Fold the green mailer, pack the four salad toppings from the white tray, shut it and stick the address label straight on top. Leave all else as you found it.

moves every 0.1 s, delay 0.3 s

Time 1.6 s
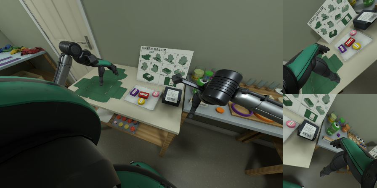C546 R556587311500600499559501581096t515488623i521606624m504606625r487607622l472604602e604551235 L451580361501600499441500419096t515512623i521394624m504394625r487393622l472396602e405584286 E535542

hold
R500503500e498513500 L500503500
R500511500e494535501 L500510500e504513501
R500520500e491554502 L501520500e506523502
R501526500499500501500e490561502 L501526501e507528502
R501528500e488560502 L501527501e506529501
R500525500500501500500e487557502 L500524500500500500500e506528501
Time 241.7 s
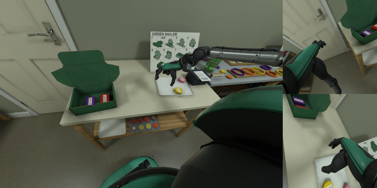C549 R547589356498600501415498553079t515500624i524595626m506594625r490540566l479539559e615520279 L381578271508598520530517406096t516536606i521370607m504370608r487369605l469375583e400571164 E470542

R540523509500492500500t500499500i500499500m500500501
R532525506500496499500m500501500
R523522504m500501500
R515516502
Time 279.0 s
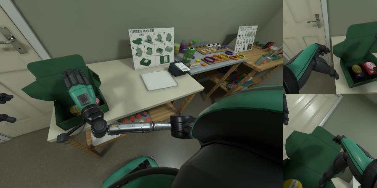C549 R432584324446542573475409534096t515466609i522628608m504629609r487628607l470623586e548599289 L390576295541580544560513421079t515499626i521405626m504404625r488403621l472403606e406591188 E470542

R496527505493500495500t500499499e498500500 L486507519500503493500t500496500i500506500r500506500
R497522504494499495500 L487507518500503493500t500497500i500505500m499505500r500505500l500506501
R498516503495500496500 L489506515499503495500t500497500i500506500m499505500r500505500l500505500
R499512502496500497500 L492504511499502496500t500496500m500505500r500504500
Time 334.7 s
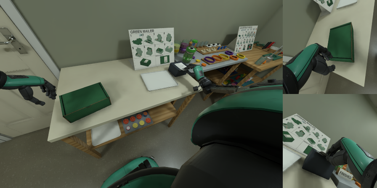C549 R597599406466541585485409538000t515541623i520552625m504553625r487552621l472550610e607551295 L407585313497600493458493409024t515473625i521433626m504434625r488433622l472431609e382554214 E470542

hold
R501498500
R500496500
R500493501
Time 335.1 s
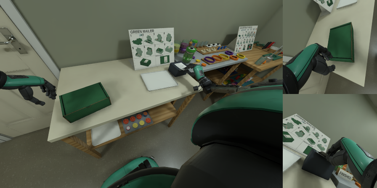C549 R597598406466541585485409538000t515541623i520552625m504553625r487551621l472550610e607551295 L407585313497600493458493409024t515473625i521433626m504434625r488433622l472431609e382554214 E470542

R499492503
R499489504
R499486505t500512496
R498484505501500500500
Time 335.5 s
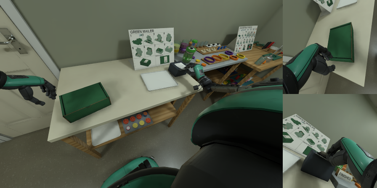C549 R597597407466541585485409538000t515542623i520552625m504553625r487551621l472550610e607550295 L407585313497600493458493409024t515473625i521433626m504434625r488433622l472431609e382554214 E470542

R498483505
R499481504
R500479502501500500500
R501477498501500501500
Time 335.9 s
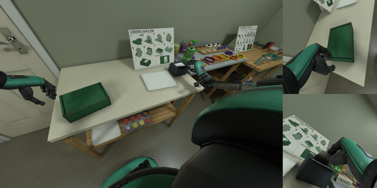C549 R596590409466540585485408537000t514542623i520552625m504554625r488549620l472550610e608546294 L407585313497600493458493409024t515473625i521433626m504434625r488433622l472431609e382554214 E470542

R502476495501500501500
R503477493
R503480492501499500500
R502485493
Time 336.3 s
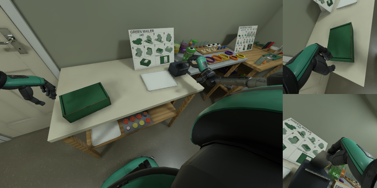C549 R596582409466539585486408536000t514542623i520552625m504554625r488549620l472550610e609541294 L407585313497600493458493409024t515473625i521433626m504434625r488433622l472431609e382554214 E470542

R502490495501500501500
hold
hold
R500500500
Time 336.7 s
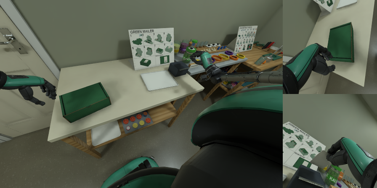C549 R597575406465538586486408535000t514542623i520552625m504554625r488549620l472550610e611532292 L407585313497600493458493409024t515473625i521433626m504434625r488433622l472431609e382554214 E470542

hold
R499499499
R493499497
R486500493500499500500
R474500487
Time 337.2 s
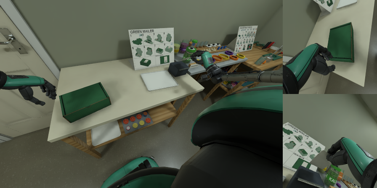C549 R597574405465537586486407535000t514542623i520552625m504554625r488549620l472550610e611531292 L407585313497600493458493409024t515473625i521433626m504434625r488433622l472431609e382554214 E470542

R463500481501498500500
R452500476501498500500
R445499473501497500500
R442499471
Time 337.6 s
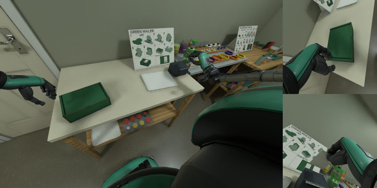C549 R587574401464537586486407534000t514542623i520552625m504554625r488549620l472550610e611526290 L407585313497600493458493409024t515473625i521433626m504434625r488433622l472431609e382554214 E470542

R442500471500497500500
R442500471500497500500
R442500471501497501500
R442500470501497501500
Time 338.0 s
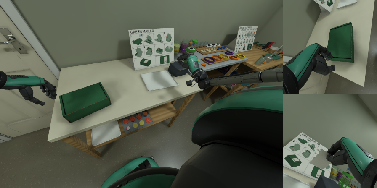C549 R566575391463537585485407534000t514542623i520552625m504554625r488549620l472550610e611523289 L407585313497600493458493409024t515473625i521433626m504434625r488433622l472431609e382554214 E470542

R442500471501497500500m500495497r500501501
R442500471501497500500
R442500471500497501500
R443499471500497501500
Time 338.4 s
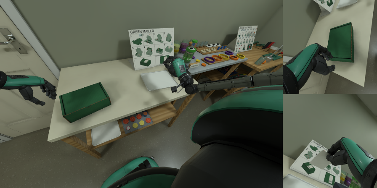C549 R539575378459536584484407533000t514542623i520552625m504554625r488549620l472550610e611527290 L407585313497600493458493409024t515473625i521433626m504434625r488433622l472431609e382554214 E470542

R443500471m501496498r500499499
R442500471501498500500
R442500471501497500500
R443500471501497500500e474551510
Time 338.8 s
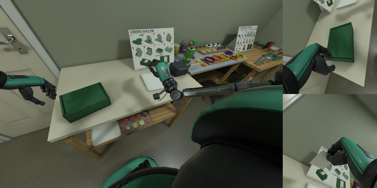C549 R517576367457536583484407532000t514542623i520552625m503553625r488550621l472550610e610537293 L407585313497600493458493409024t515473625i521433626m504434625r488433622l472431609e382554214 E470542

R443500470501497501500e467550510
R443500470e461550509
R443501471500498500500e456548506
R442501471500497500500e452544503
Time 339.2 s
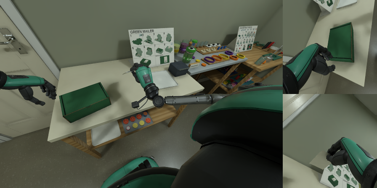C549 R489576354454535581483406531000t514542623i520552625m504554625r488549620l472550610e598563299 L407585313497600493458493409024t515473625i521433626m504434625r488433622l472431609e382554214 E470542

R442500471e448538501
R443500470501497500500
R444500470
R449501473500498501500
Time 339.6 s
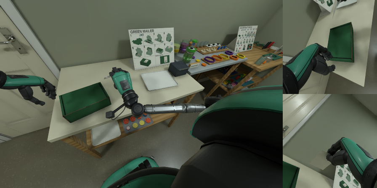C549 R465577342451535580482406530000t514542623i520552625m504554625r488549620l472550610e578582301 L407585313497600493458493409024t515473625i521433626m504434625r488433622l472431609e382554214 E470542

R457500478500498501500
R470500484
R481500490500498500500e481502500
R491500495
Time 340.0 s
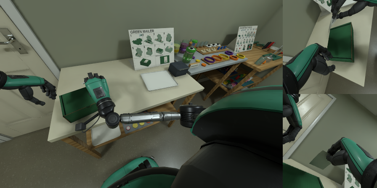C549 R445577333449534579482406529000t514542623i520552625m504554625r488549620l472550610e561591299 L407585313497600493458493409024t515473625i521433626m504434625r488433622l472431609e382554214 E470542

hold
hold
hold
hold
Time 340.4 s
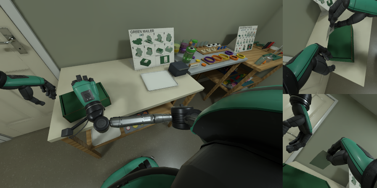C549 R437577329448534578481406528000t514542623i520552625m504554625r488549620l472550610e551593298 L407585313497600493458493409024t515473625i521433626m504434625r488433622l472431609e382554214 E470542

R500502500 L501500502500501501500
R500504501500501500500 L503501505499503501500
R500507501 L505501510498506501500
R500509501499501499500 L506501514498509501500
R500511501499501499500 L508502517497512502500
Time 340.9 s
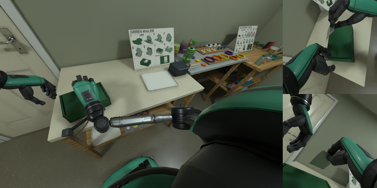C549 R437578329448534578481406529000t514542623i520552625m504554625r488549620l472550610e551593298 L407585313497600493457492410024t515473625i521433626m504434625r488433622l472431609e382554215 E470542

R500512501 L509502519497513502500
R499510501499501500500 L509502519497512502500
R499507501 L507501516498511502500e509494524
L505501511499508502500
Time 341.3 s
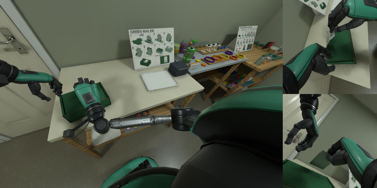C549 R438582330450535579481406530000t514542623i520552625m504554625r488549620l472550610e551593297 L410586319494599490445488417024t515473625i521433626m504434625r488433622l472431609e385554223 E470542

R500501499 L503500507499505501500
L502500503
hold
Rt500511496
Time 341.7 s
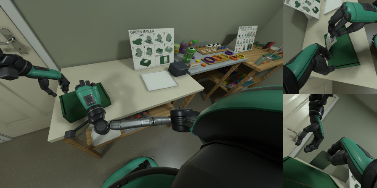C549 R437585330450536579481407530000t514542623i520552625m504554625r488549620l472550610e551594296 L413587325490599488434485426024t515473625i521433626m504434625r488433622l472431609e389553233 E470542

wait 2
R501501500
R501504500
R501507500499499499500
R501509499
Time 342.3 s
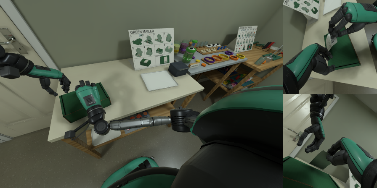C549 R437585330450536579481407531000t514542623i520552625m504554625r488549620l472550610e551594296 L413587326490599488434484427024t515473625i521433626m504434625r488433622l472431609e389553235 E470542

R502511498 L502501501
R503514496500499499500 L505502503
R504514495 L510504506
R505513494 L515505510
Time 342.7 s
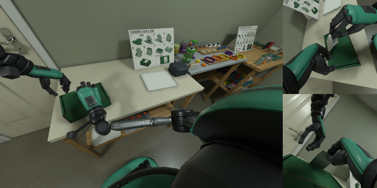C549 R438588330450537578480407531000t514542623i520552625m504554625r488549620l472550610e551594296 L413587326490599488434484427024t515473625i521433626m504434625r488433622l472431609e389553235 E470542

R505512493 L521508514
R505511492 L525510516
R505509493 L526512516
R504507495 L525512515
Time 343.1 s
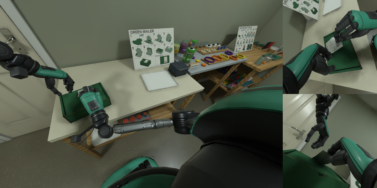C549 R439593328449537578479407531000t514542623i520552625m504554625r488549620l472550610e553595294 L417588328490599488434484427024t515473625i521433626m504434625r488433622l472431609e391554237 E470542

R502504496 L520512513
R501502498 L514512509
L507511505
L503510502
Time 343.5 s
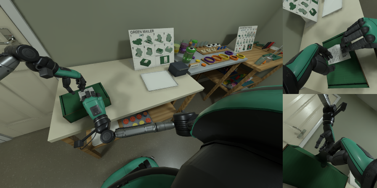C549 R441598325449537578479407531000t514542623i520552625m504554625r488549620l472550610e555596292 L428593335490599488434484427024t515473625i521433626m504434625r488433622l472431609e396556244 E470542

R500500499 L501508500
L501506499
L500505499i500499500
hold
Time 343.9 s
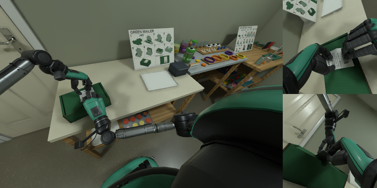C549 R441598325449537578479407531000t514542623i520552625m504554625r488549620l472550610e555596292 L432598337490599488434484427024t515473625i521434626m504434625r488433622l472431609e399558246 E470542

L499504499
hold
Li500497501
Li500496501m500499501
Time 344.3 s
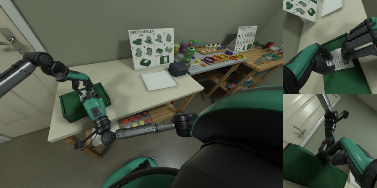C549 R441598325449537578479407531000t514542623i520553625m504554625r488549620l472550610e555597292 L432599338490599488434485427023t515473625i521436625m504434625r488433622l472431609e399558246 E470542

Rt500508497i500493497
Rt500503499i500498499m500499499 Li500495501m500498501
Rt500499500i500501500m500501500l500501500
Rt500498500i500501500m500501500r500502500l500502500
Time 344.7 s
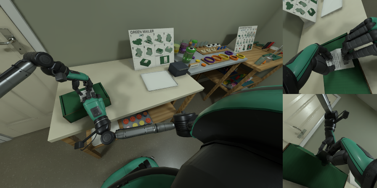C549 R441598325449537578479407531000t514542623i520553625m504554625r488549620l472550610e555597292 L432599338490599489434485427023t515473625i521436625m504434625r488433622l472431609e399558246 E470542

Rt500498500i500502500m500502500r500503500l500503500 Li501494501
Rt500498500i500502500m500503500r500504500l500503500
Rt500494500i500507500m500506500r500508500l500507500
Rt501488500i500509500m500508500r500509500l499513500 Li500494501
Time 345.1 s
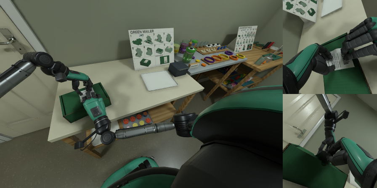C549 R441598325449537578479407531000t514541624i521554625m504555625r488549620l472551609e555597292 L432599338490599489434485427023t515473625i521435625m504434625r488433622l472431609e399558246 E470542

Rt501487501r500510501l500512500
Rt501489500r500507501l501507500 Lm499498501
Rl501503500
Rt501494501m500501501r500502501
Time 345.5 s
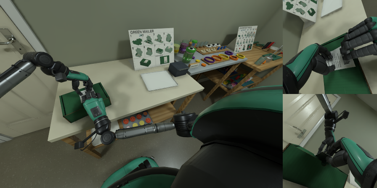C549 R441598325449537578479407531015t514532624i521562625m504562625r488559620l472562610e555597292 L432599338490599489434485427023t515473625i521434625m504434625r488433622l472431609e399558246 E470542

R500502500499500500500
Rt501494501
R500502500 Li500494502
R500502499t501495501
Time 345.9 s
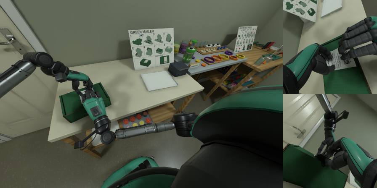C549 R441598325449537578479407531021t515529623i521564625m504564625r488564621l473566610e555596293 L432599338490599489434485427024t515473625i521434625m504434625r488433622l472431609e399558246 E470542

R501501497e501499502 Lm500498502
R503501493e502500501
R506500490t501497501 Lm501498501
R509499485 L499504499500500501500i501493501
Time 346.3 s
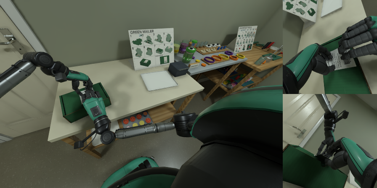C549 R441598325449538578479407531022t515528624i521564625m504565626r488565622l472566610e555597292 L432599338490599489434485427024t515473625i521434625m503434625r488433622l472431609e399558246 E470542

R511498481t501499500
R514497480t501500500 Li500492501
R517497486t500503500
R521497495t499504500
